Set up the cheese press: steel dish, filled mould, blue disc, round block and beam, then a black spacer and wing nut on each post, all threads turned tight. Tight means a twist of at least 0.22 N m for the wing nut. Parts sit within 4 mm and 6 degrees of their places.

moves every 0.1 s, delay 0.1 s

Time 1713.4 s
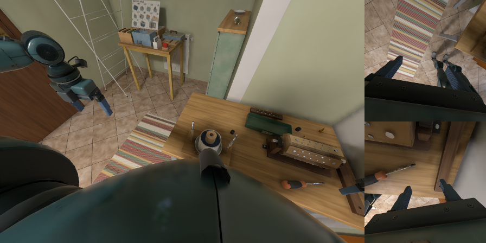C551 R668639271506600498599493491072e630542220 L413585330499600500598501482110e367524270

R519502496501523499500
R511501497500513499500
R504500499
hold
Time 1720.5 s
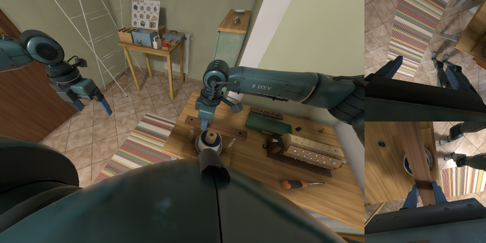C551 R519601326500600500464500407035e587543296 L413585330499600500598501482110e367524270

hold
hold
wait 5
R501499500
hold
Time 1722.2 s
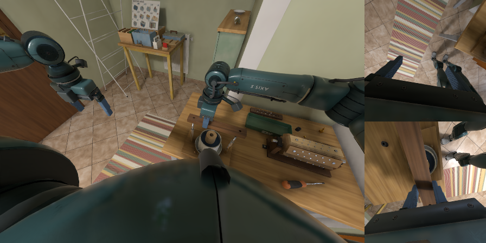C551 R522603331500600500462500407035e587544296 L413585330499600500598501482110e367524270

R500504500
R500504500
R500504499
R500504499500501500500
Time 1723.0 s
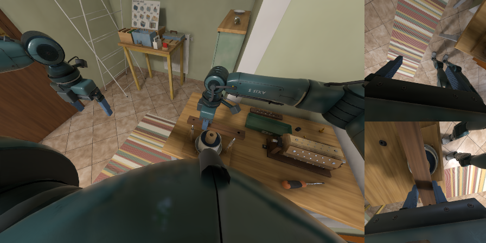C551 R522606331500600500463500407035e587545296 L413585330499600500598501482110e367524270

R500501500500500500500
hold
hold
R500507500
R500514500499500500500
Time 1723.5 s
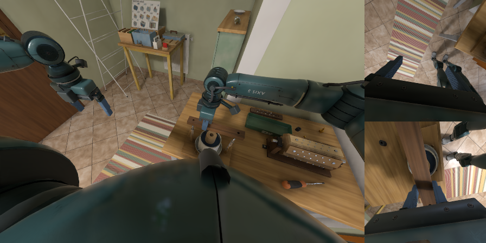C551 R522607331501600500463500407035e587546296 L413585330499600500598501482110e367524270

R500516500497500500500
R501514501497500499500
R500512501
R500511500
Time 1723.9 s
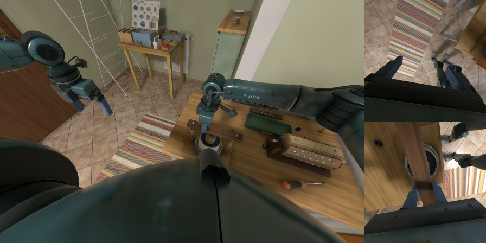C551 R522613331501600497462497408035e585549296 L413585330499600500598501482110e367524270

R500511499501499501500
R500510499503500501500
R501508499
R500506499501500500500
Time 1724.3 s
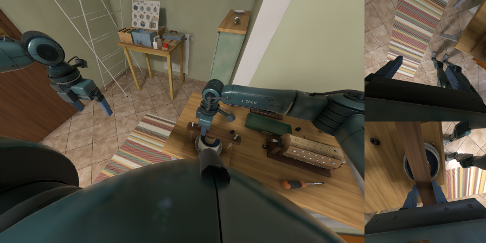C551 R522618331500600499462499407035e586551296 L413585330499600500598501482110e367524270

hold
R501500500500500499500
hold
hold
R501501500500500500519
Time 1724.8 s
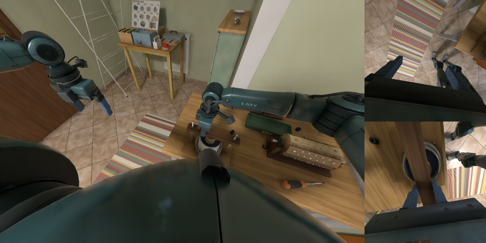C551 R522620331500600500462500407035e586552296 L413585330499600500598501482110e367524270

hold
hold
hold
hold
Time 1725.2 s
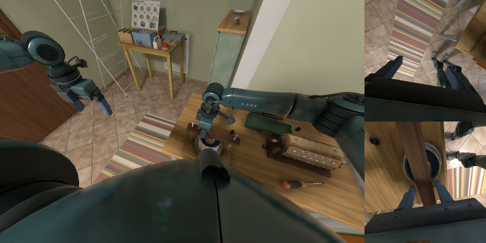C551 R522620331500600500462500407054e586552295 L413585330499600500598501482110e367524270

hold
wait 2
R500488502
R502477507
R509476522
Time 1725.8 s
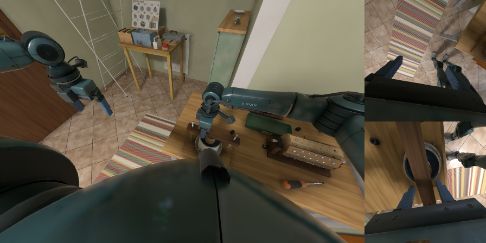C551 R522618332500600500462500407054e586551296 L413585330499600500598501482110e367524270

R516483537
R522495543500496500500
R528507540500491500496
R535518529501483500500
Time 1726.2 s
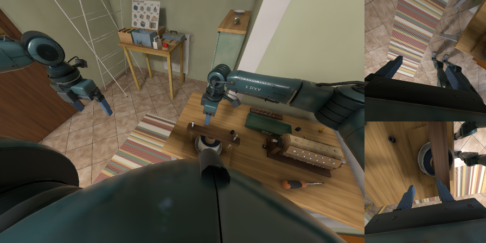C551 R529611345500600500465500406054e584547297 L413585330499600500598501482110e367524270

R540526517501476500496
R543532507501472500500
R542534501501470500497
R541533499500470500500
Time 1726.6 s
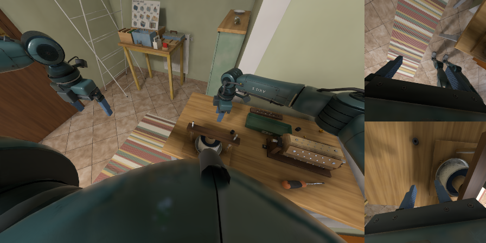C551 R545621354500600500497500400046e588551295 L413585330499600500598501482110e367524270

R541533499500470500497
R540532498500471500500
R537529498501472500500
R529523499501478500500
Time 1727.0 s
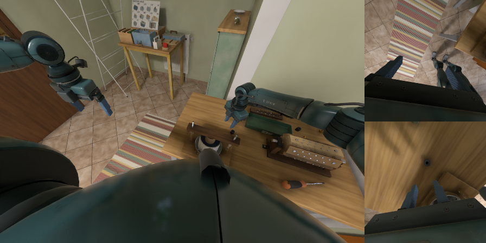C551 R564636353500600500541500409040e594557290 L413585330499600500598501482110e367525270

R520516499500485500500
R510508500500492500500
R503503500500497499497
R500500500500499499497
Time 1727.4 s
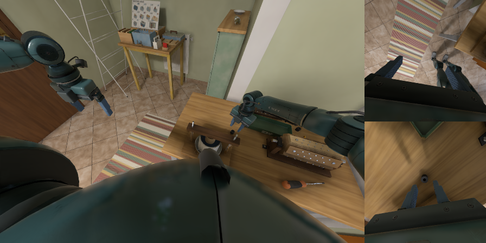C551 R573643353500600500562500421040e596561287 L413585330499600500598501482110e367525270

R499499500500500500497
hold
R500500500
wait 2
R499507501
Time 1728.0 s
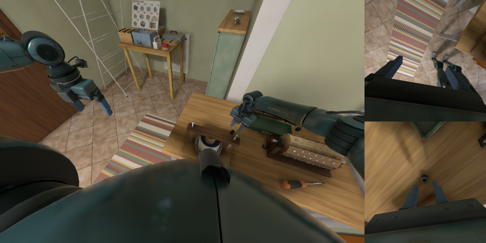C551 R573643353500600500562500422037e596561287 L413585330499600500598501482110e367524270

R499515502
R499520502
R500521501
R500519500
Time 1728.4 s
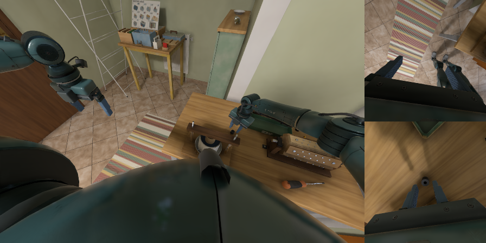C551 R573649353500600500562500422037e593564288 L413585330499600500598501482110e367524270

R500516500
R500509500
R500503500
hold
